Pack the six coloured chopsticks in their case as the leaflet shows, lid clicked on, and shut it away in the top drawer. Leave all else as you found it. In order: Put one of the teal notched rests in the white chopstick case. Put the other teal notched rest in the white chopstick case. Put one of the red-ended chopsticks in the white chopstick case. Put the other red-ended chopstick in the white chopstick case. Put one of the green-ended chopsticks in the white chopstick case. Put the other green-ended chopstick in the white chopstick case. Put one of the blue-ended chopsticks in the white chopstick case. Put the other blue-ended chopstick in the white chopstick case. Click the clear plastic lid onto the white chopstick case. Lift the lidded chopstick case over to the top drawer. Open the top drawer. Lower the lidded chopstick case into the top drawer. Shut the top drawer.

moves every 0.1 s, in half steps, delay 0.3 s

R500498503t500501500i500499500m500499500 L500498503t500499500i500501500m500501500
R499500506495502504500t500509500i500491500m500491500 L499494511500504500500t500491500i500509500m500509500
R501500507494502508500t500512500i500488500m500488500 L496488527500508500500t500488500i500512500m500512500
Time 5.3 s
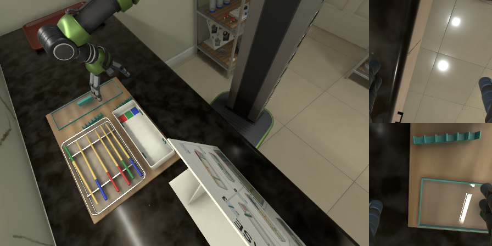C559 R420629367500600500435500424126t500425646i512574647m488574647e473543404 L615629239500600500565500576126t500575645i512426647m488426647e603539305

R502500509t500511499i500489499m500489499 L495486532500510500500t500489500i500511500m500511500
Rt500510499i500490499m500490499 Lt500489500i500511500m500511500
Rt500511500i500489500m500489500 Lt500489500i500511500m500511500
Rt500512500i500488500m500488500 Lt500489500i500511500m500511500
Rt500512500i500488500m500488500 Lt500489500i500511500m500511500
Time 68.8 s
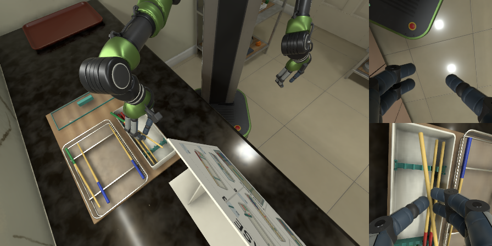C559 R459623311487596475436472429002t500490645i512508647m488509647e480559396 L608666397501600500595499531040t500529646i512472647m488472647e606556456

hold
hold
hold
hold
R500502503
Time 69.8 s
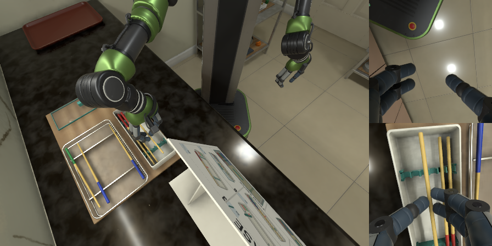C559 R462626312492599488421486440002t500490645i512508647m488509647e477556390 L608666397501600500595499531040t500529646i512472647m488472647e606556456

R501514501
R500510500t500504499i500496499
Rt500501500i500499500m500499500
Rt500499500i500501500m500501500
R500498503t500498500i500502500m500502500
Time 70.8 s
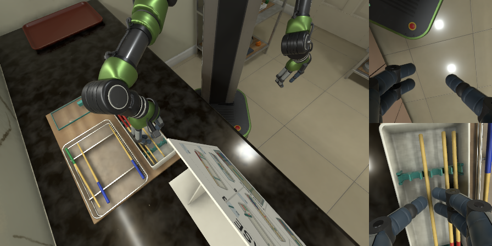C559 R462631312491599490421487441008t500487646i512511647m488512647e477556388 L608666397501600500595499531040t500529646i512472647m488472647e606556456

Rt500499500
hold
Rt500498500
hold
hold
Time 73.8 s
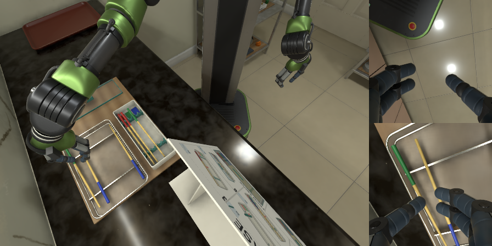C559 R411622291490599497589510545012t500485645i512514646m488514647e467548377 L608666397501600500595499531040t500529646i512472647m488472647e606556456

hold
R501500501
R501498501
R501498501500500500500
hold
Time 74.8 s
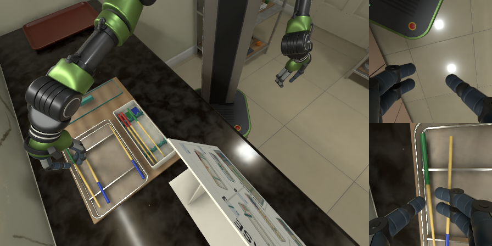C559 R407625290490599491573514567012t500485645i512514646m488514647e465549380 L608666397501600500595499531040t500529646i512472647m488472647e606556456

R497524500t500503499i500497499m500497499
R500520500t500499500i500500501m500501500
R503516503t500502500i500498500m500499500
R504512504t500502500m500499500
R504510504t500503499m500498500
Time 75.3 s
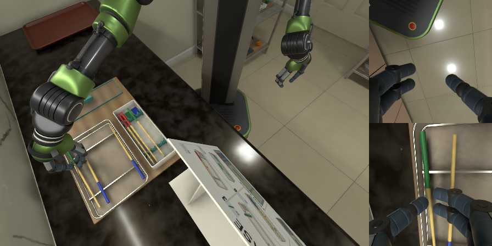C559 R406629289490599491573514566004t500489644i512511645m488509645e463548378 L608666397501600500595499531040t500529646i512472647m488472647e606556456

R504508504t500497501i500501501m500502501
R503508506t500496502i500502501m500503501
Rt500495502
R502504504
Rt500499500
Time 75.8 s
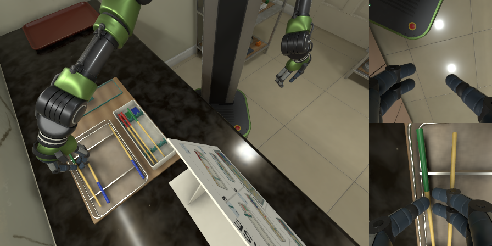C559 R407632289490599490573514566004t500489644i512511646m488510646e463547377 L608666397501600500595499531040t500529646i512472647m488472647e606555456

Rt500505500i500495500m500497501
hold
R503500503t500505500i500495500m500496500
Rt500502499i500498499m500499499
Rt500506497i500496498m500496498
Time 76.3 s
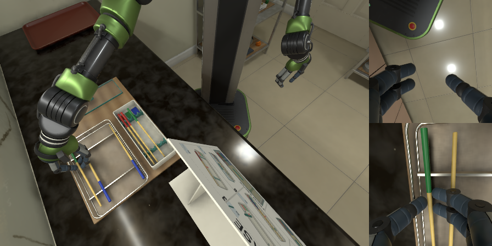C559 R407633290490599491573514566004t500488646i512510647m488509646e463547377 L608666397501600500595499531040t500529646i512472647m488472647e606556456

Rm500497498
hold
hold
R500492503
R501482501
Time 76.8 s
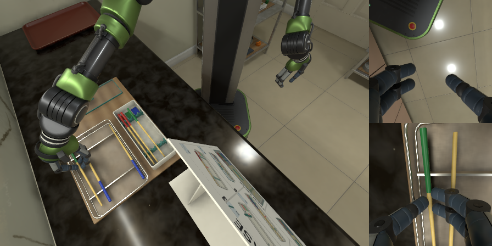C559 R407633290490599491573514566002t500489646i512509647m488509646e463547377 L608666397501600500595499531040t500529646i512472647m488472647e606556456

R501464501501502501500
R504452504
R516450515503502500500
R534456528504502496500
R559470548508504494500
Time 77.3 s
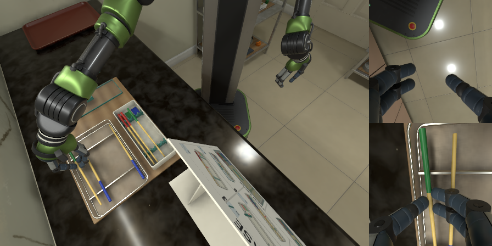C559 R407630290489599491574514566002t500489645i512509647m488509646e464548378 L608666397501600500595499531040t500529646i512472647m488472647e606556456

R578480560510504493500
R591490572511504491500
R595494577512504490500
R597496578512504490500
R597496578512504490500
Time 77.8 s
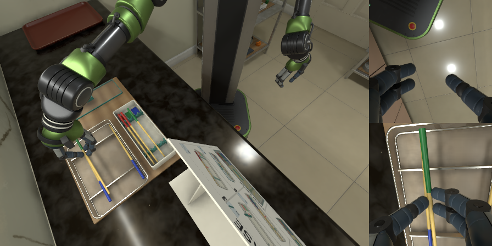C559 R417622298492600496576509565002t500489645i512509647m488509646e470554387 L608666397501600500595499531040t500529646i512472647m488472647e606556456

R594498575512504490500
R591500572514504491500
R578504563514504497500
R565508551516502501500
R544510535514502505500
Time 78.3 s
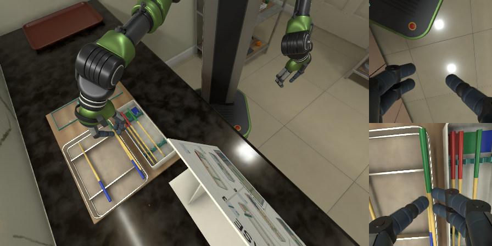C559 R437622314499600504578498563002t500489645i512509647m488509646e480560403 L608666397501600500595499531040t500529646i512472647m488472647e606556456

R526508521512500505500
hold
R504502504
hold
hold
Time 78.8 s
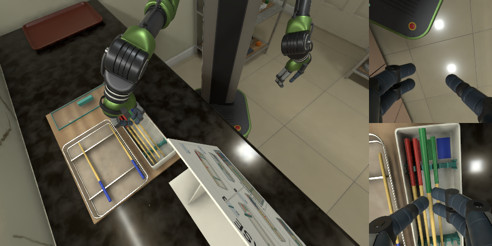C559 R448623323498599513579493561002t500489645i512509647m488509646e484562410 L608666397501600500595499531040t500529646i512472647m488472647e606556456

hold
R501502501
R499506501
R499514501501500501500
R499518501
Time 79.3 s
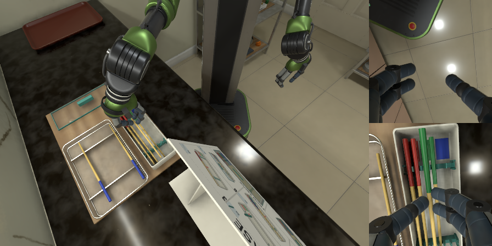C559 R449624323498599514579493562002t500489645i512509647m488509646e484562410 L608666397501600500595499531040t500529646i512472647m488472647e606556456

R499520501
R499518501
R500514503
R500510503t500503499
Rt500501500i500499500m500499500
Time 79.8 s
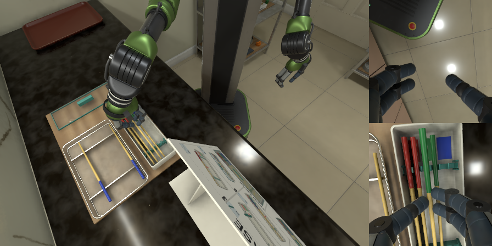C559 R448627323497599515579493561002t500489645i512509647m488509646e484562409 L608666397501600500595499531040t500529646i512472647m488472647e606556456

Rt500499500i500501500m500501500
Rt500498500i500502500m500502500
Rt500497500i500504500m500504500
Rt500497500
Ri500503500
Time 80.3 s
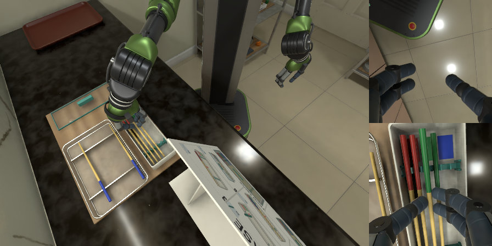C559 R448629323497599515579493561005t500488646i512510647m488510647e484562409 L608666397501600500595499531040t500529646i512472647m488472647e606556456

hold
Rm500501500
hold
hold
R500490500
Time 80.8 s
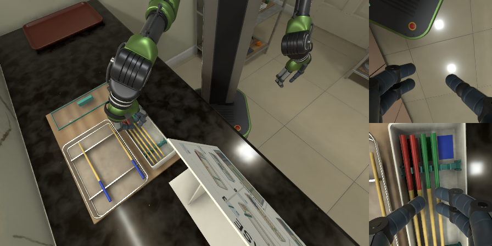C559 R448629323497599515579493561012t500485646i512514647m488514647e484562409 L608666397501600500595499531040t500529646i512472647m488472647e606556456

R497482497
R482472487499500499500
R463466472497500497500
R436470452494500495500
R415478436493500493500
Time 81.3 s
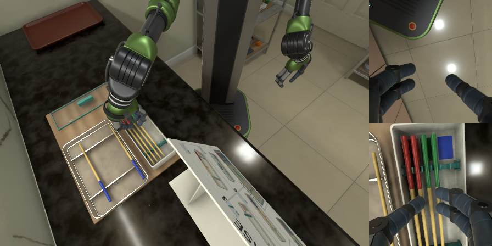C559 R448627323497599515579493561012t500485646i512514647m488514647e484562409 L608666397501600500595499531040t500529646i512472647m488472647e606556456

R399484424491500495500
R395488420491500495500
R395490420491500495500
R399492424490500493500
R412500436491500495500
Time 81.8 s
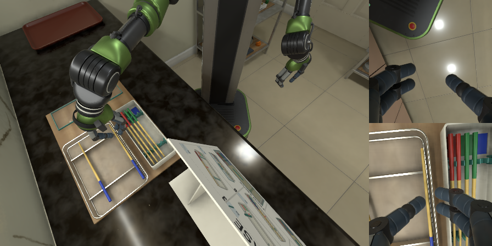C559 R433622310501599511578492562012t500485646i512514647m488514647e478559397 L608666397501600500595499531040t500529646i512472647m488472647e606556456

R430510449493500496500
R455516467
R475516480496500499500
R490510493
hold
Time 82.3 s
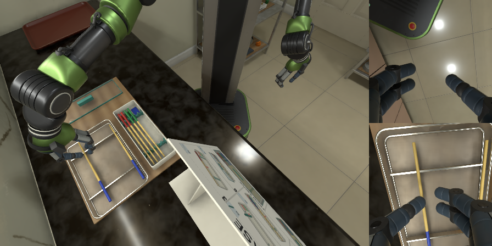C559 R414623296506600506578492562012t500485646i512514647m488514647e465549379 L608666397501600500595499531040t500529646i512472647m488472647e606556456

R501500501499500501500
hold
hold
hold
R503502503
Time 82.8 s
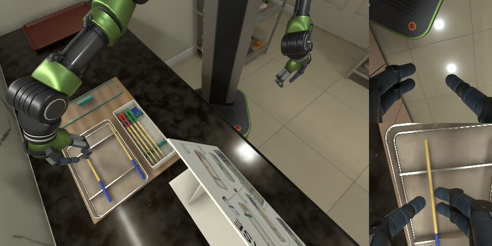C559 R411625294506600504578493562012t500485646i512514647m488514647e462546376 L608666397501600500595499531040t500529646i512472647m488472647e606556456

R504508504
R506516505500498500500
R506522505
R506526505499498501500
R504524504499498501500
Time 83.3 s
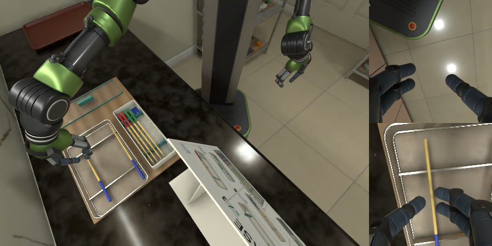C559 R412626294506600504578493562012t500485646i512514647m488514647e462546376 L608666397501600500595499531040t500529646i512472647m488472647e606556456

R504520504
R503516503
R501512501
R500508500
hold
